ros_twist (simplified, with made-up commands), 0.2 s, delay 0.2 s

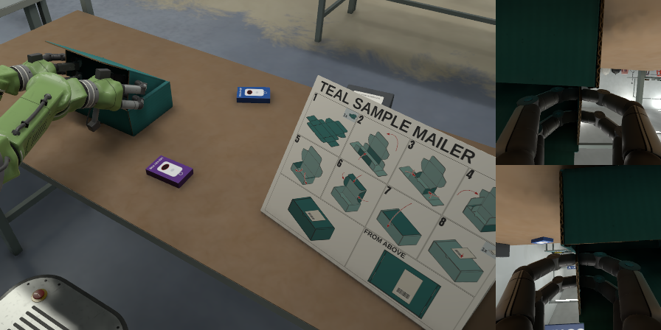R 483 -103 887, 91 -1 -42, 3 100 3, 0, tips 18 -8 129, 18 6 131, -18 7 131, -18 -7 131. L 485 108 888, 96 1 -28, -2 100 -3, 0, tips 18 8 130, 18 -5 131, -18 -6 131, -18 8 131. Base. Camera -188 -825 1494, 64 39 -67, 52 -85 0

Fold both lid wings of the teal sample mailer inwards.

right_twist: {linear: {x: 0.000, y: 0.000, z: 0.000}, angular: {x: 0.00, y: 0.00, z: 0.00}}
right_gripper: {position: 0.004}
right_thumb: {thumb_x: 0.000, thumb_y: -0.012, thumb_z: 0.001}
right_index: {index_x: 0.000, index_y: 0.013, index_z: 0.002}
right_middle: {middle_x: 0.000, middle_y: 0.006, middle_z: 0.001}
right_ring: {ring_x: 0.000, ring_y: -0.005, ring_z: 0.001}
left_twist: {linear: {x: 0.000, y: 0.000, z: 0.000}, angular: {x: 0.00, y: 0.00, z: 0.00}}
left_gripper: {position: 0.000}
left_thumb: {thumb_x: 0.000, thumb_y: 0.000, thumb_z: 0.000}
left_index: {index_x: 0.000, index_y: 0.000, index_z: 0.000}
left_middle: {middle_x: 0.000, middle_y: 0.000, middle_z: 0.000}
left_ring: {ring_x: 0.000, ring_y: 0.000, ring_z: 0.000}
cmd_vel: {linear: {x: 0.000, y: 0.000}, angular: {z: 0.00}}
